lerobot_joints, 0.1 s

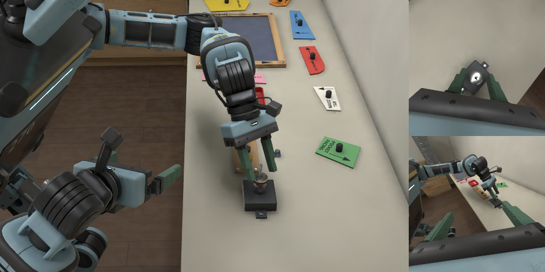R joints 75 44 -7 114 -66 84 -33, 465 -195 270, 9 93 -36, 100 -7 6, 110. L joints 111 31 -76 97 -111 72 26, 612 74 84, 39 -31 -87, -63 -78 0, 47. Torso joints 337. Base. Camera 810 -883 884, -26 77 -59, 95 32 -1
{"right_j1.pos": 75.0, "right_j2.pos": 44.1, "right_j3.pos": -7.2, "right_j4.pos": 113.6, "right_j5.pos": -65.9, "right_j6.pos": 83.8, "right_j7.pos": -32.9, "right_grip.pos": 100, "left_j1.pos": 110.6, "left_j2.pos": 31.1, "left_j3.pos": -75.6, "left_j4.pos": 97.0, "left_j5.pos": -111.4, "left_j6.pos": 72.4, "left_j7.pos": 26.1, "left_grip.pos": 43, "t1.pos": 337.4, "forward.pos": 0.0, "left.pos": 0.0, "turn_left.pos": 0.0}

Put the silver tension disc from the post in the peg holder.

{"right_j1.pos": 75.0, "right_j2.pos": 44.1, "right_j3.pos": -7.2, "right_j4.pos": 113.6, "right_j5.pos": -65.9, "right_j6.pos": 83.8, "right_j7.pos": -32.9, "right_grip.pos": 100, "left_j1.pos": 110.0, "left_j2.pos": 31.1, "left_j3.pos": -75.8, "left_j4.pos": 97.1, "left_j5.pos": -111.9, "left_j6.pos": 72.0, "left_j7.pos": 26.2, "left_grip.pos": 43, "t1.pos": 337.4, "forward.pos": 0.1, "left.pos": -0.1, "turn_left.pos": 0.0}
